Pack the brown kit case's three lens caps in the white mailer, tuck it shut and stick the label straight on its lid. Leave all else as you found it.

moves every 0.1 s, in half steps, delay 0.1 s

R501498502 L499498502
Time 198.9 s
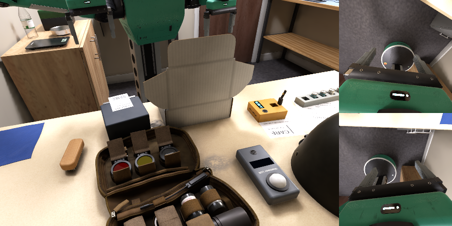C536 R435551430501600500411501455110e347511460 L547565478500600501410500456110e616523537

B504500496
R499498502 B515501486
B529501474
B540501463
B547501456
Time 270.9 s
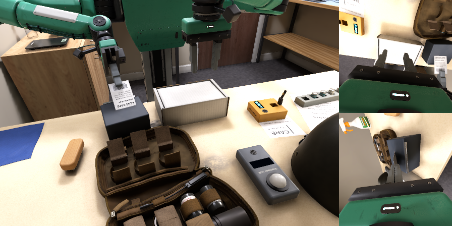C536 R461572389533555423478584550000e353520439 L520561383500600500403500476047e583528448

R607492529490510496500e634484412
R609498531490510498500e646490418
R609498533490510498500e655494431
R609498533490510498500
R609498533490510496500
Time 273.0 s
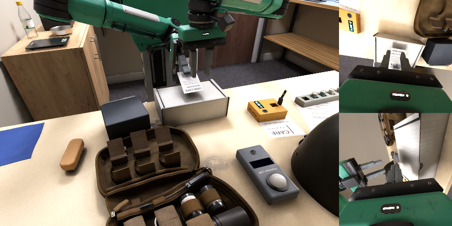C536 R510575401523538410491593537000e421516412 L516568386500600500403500475023e583531447

R498522508490500498500e522512499 L483560515
R500516506488500497500e522504499 L494554508
R500508504492500498500e516500501 L500544504500498500500
L500532502
L500518502
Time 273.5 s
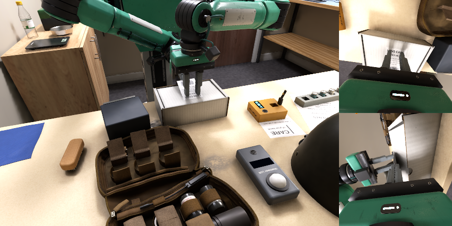C536 R509581402524529408493596529000e427517412 L513584389500600500403500475023e583540447

hold
hold
R500498502500500500516
hold
hold
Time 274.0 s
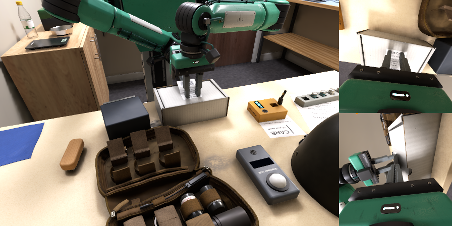C536 R509581402524529407493596528012e427517412 L513585389500600500403500475024e583540447

R500498502
R500498504
R500500506e508490502
R497500514e520476507
R493498526e520476507
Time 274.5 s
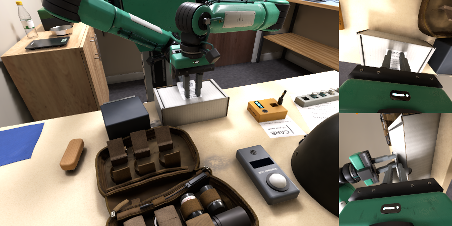C536 R509581402524529407493596528016e427516412 L513585389500600499403500475024e583540447

R488490534510500502500e500478506
R482476537526500507500
R465462526538500510500 L500504502
R444456506542500510500 L498490504
R429454487540500510500 L495484516
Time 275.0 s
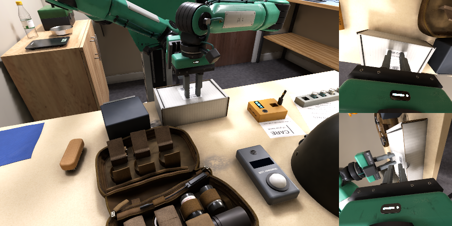C536 R505576410522545413489590543016e422508414 L513585389500600500403500475024e583540447

R425454483538500510500e359482528 L490486538
R423454483538500510500 L490502542
R423454481538500510500 L495520524
R425454479540500510500 L500524506
R425454481540500512500
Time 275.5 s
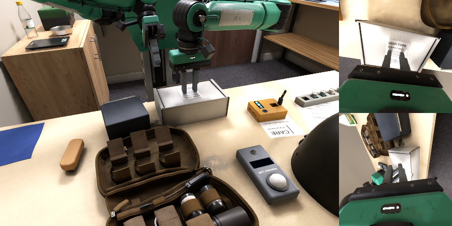C536 R485564405517574435482567571016e387502423 L511585395500600500403500475023e586541448

R441464485530500509500 L500504502
R472482493514500505500 L500490502
L497484516
R502498504500500500500 L492488540
L490502544
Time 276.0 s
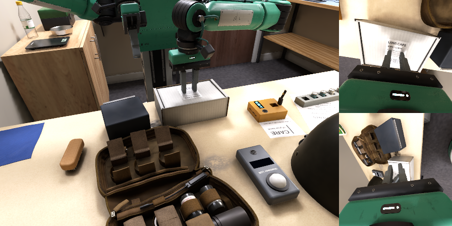C536 R473557402513587452478550584016e373502430 L510584396500600500403500475023e586541449

L495518524e508508504
L500522506
L502512500
L502500500
L502480500
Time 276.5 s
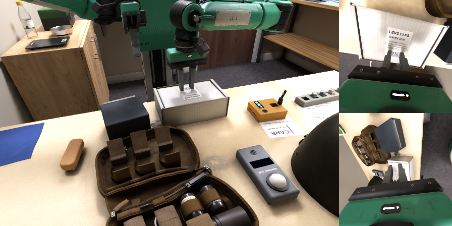C536 R473557402513587452478550584016e373502430 L509585402500600500403500475023e587541449

L502470502
L500476504
hold
hold
hold
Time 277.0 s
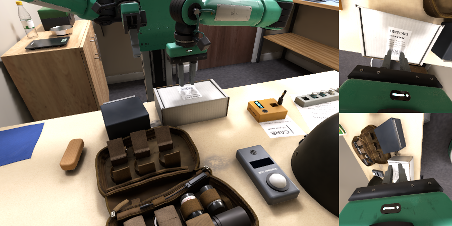C536 R473557402513587452478550584016e373502430 L509581402500600500403500475023e587540449

L502498502
hold
L504498502
hold
hold
hold
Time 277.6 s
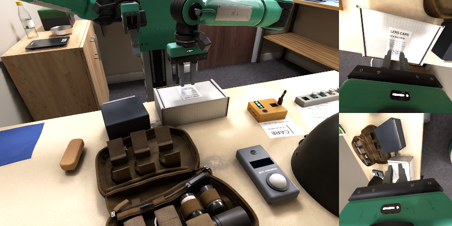C536 R473557402513587452478550584016e373502430 L509581402500600500403500475023e587539449

R500498502500500500540 L504460504500500500540
R500498502500500500540 L510422506500500500540e502454502
R502498502500500500539 L530412511498500500540e521428515
L551428518500500500521e541438528
L569438523e552456536
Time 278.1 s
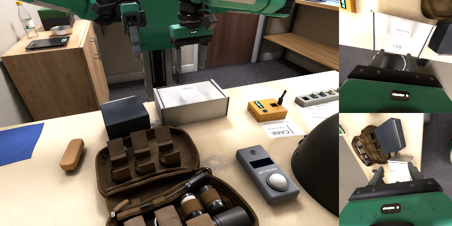C536 R473557402513587452478550584070e373502430 L514567403500600500403500475070e589530451

R502498502 L575448527e558454545
L577450527e558456549
L571452527
L545470518
R500498502
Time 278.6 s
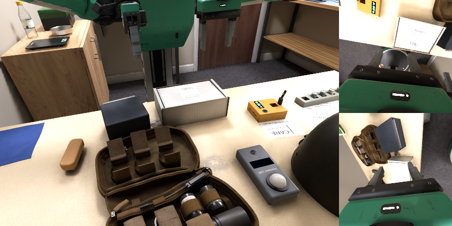C536 R473557402513587452478550584070e373502430 L533554409500600500403500475070e604519462

hold
L498498500
hold
hold
hold
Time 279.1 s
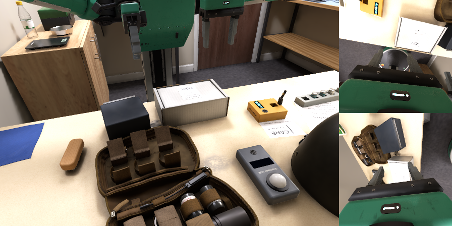C536 R473557402513587452478550584070e373502430 L533553409500600501403500475070e605519463

hold
hold
hold
hold
hold
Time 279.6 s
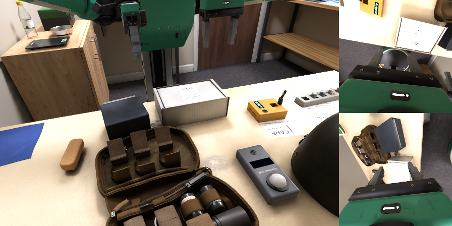C536 R473557402513587452478550584070e373502430 L533553409500600501403500475070e605519463

done
